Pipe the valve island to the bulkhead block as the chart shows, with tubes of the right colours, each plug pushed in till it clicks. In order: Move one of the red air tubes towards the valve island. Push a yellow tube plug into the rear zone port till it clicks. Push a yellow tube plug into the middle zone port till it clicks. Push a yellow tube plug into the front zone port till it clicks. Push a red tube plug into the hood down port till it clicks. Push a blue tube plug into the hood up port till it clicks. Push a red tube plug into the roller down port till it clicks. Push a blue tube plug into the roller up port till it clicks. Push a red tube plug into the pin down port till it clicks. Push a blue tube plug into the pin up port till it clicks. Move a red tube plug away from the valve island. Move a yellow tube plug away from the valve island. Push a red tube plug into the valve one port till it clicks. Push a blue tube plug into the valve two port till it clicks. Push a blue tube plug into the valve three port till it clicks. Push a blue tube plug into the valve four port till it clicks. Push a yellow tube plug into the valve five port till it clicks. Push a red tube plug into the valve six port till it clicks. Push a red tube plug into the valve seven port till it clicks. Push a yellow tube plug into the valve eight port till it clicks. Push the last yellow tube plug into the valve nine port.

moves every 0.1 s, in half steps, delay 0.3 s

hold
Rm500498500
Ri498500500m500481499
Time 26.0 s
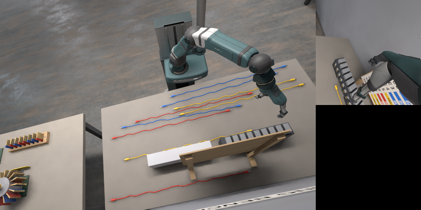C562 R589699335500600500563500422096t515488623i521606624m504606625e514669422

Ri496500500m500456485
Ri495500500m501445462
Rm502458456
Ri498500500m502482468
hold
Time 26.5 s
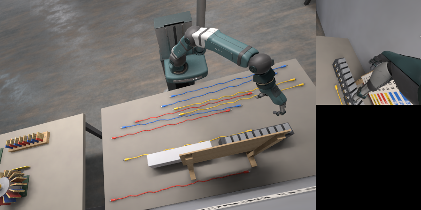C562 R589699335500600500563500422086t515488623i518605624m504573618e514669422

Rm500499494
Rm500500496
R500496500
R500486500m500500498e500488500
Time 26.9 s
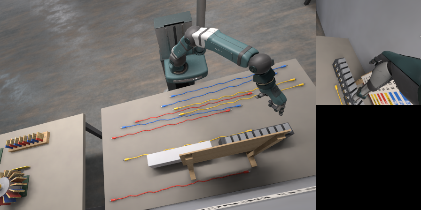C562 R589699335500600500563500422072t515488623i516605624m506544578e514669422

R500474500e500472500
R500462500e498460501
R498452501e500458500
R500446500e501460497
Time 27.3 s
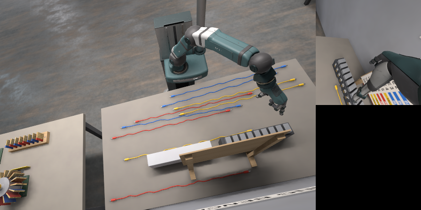C562 R589697335500600500563500422072t515488623i516605624m506544575e514668422

R500452500e501460497
R500460500e500460500
R500460500e500460500
R500460500e500458500
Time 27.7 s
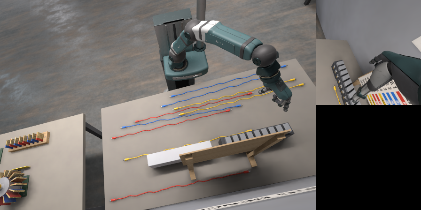C562 R589687335500600500563500422072t515488623i516605624m506544574e514660422

R500458500e500458500
R498460501e498458501
R498460501e498460501
R499462498e500460500
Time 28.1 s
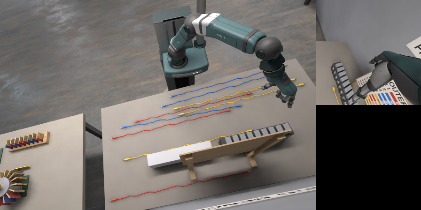C562 R589678335500600500563500422072t515488623i516605624m506544574e515651422

R499458498e502460499
R500460500e500460500
R500462500e500460500
R500462500e498458501
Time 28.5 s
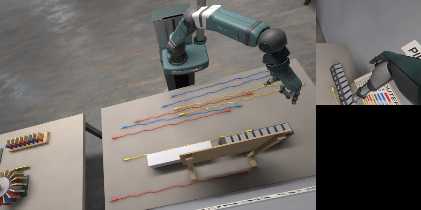C562 R589669335500600500563500422072t515488623i516605624m506544574e514642422

R500470500e497456504
R500482500e497468504
hold
R500498500
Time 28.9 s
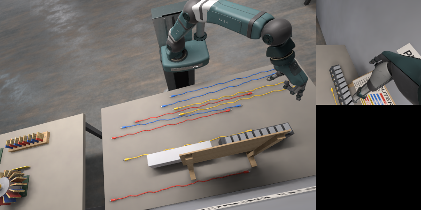C562 R589661335500600500563500422072t515488623i516605624m506544574e514634422

hold
hold
hold
B500500499
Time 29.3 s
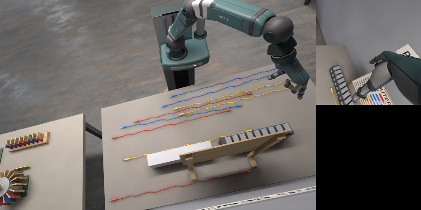C562 R589660335500600500563500422072t515488623i516605624m506544574e514629422

B498500493
B494500483
B490500473
R496498502 B487500464
B484501455
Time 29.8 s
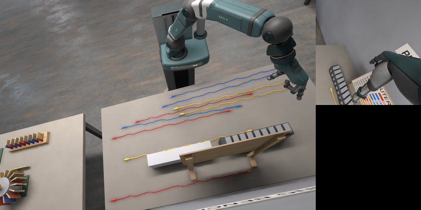C562 R587660334500600500562500421072t515488623i516605624m506544574e514630422

R497500499 B482501446
B479501439
B477501433
B475502428
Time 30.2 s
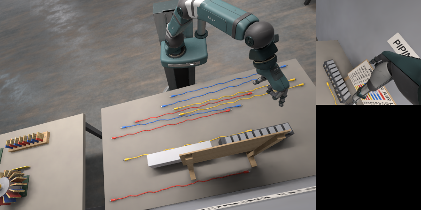C562 R570660329500600500552500414072t515488623i516605624m506544574e509629425

R497500499 B473502423
B472502421
B472502420
B471502419
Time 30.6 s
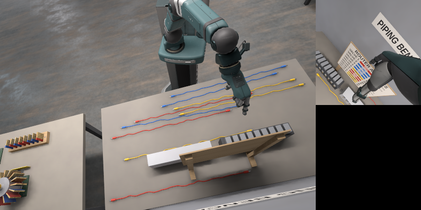C562 R540660325500600500533500406072t515488623i516605624m506544574e500629431

B471502419
B472502420
B473502423
B475502429
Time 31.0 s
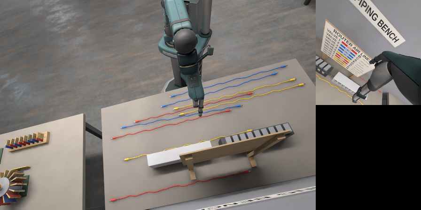C562 R504660329500600500510500400072t515488623i516605624m506544574e491629442

B477502433
R500498500 B479502440
B481501448
R502500499 B484501456
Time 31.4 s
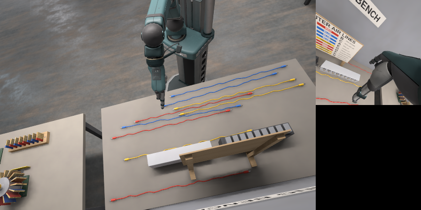C562 R472660340500600500487500401072t515488623i516605624m506544574e485629453

B487501464
B491501473
B494501483
R502500499
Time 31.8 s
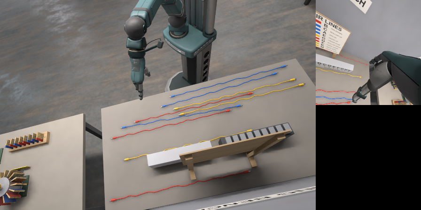C562 R454659352500600500472500404072t515488623i516605624m506544574e483630462

B504501498
B514501500
B525500498
B535500496
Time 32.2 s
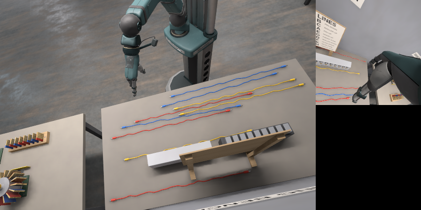C562 R449659355500600500468500405072t515488623i516605624m506544574e482630465

B544500497
B553500498
B559500498
B564500498
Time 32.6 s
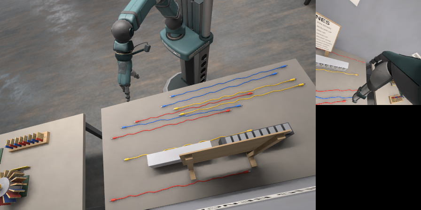C562 R440659348500600500468500405072t515488623i516605624m506544574e475629460

B567500498
B568500498
B568500499
B566500499
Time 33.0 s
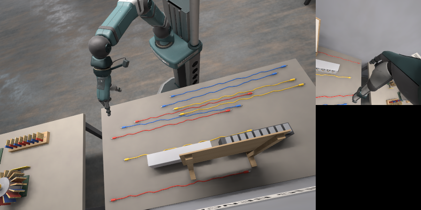C562 R419660332500600500468500405072t515488623i516605624m506544574e455629445

B562500499
B556500499
B549500499
B541500499
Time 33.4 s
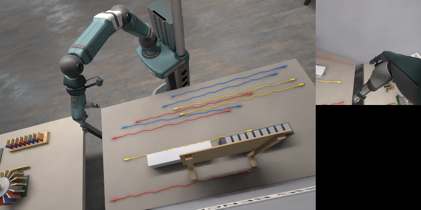C562 R396660315500600500468500405072t515488623i516605624m506544574e432630427

B532500499
B522500499
B510500500
B503500504
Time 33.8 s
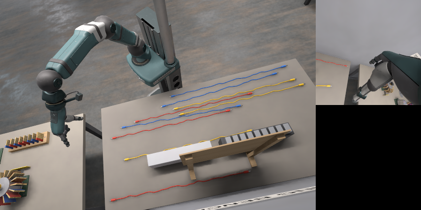C562 R380660303500600500468500405072t515488623i516605624m506544574e415630414

B501500512
B503500521
R499502498 B505500530
B507500537
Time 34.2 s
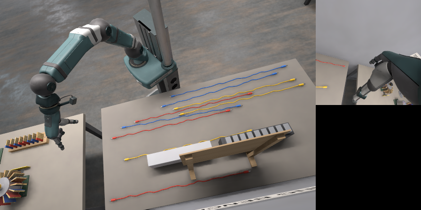C562 R377659301500600500468500405072t515488623i516605624m506544574e410630410

R502500499 B508500545
R502500499 B509500552
B511500558
B512500564
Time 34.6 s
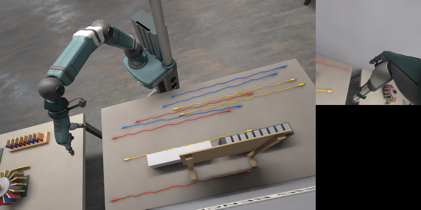C562 R390660294500600500477500403072t515488623i516605624m506544574e412629407

R500500500 B513501570
B514501575
B514501577
R500500500 B515501580
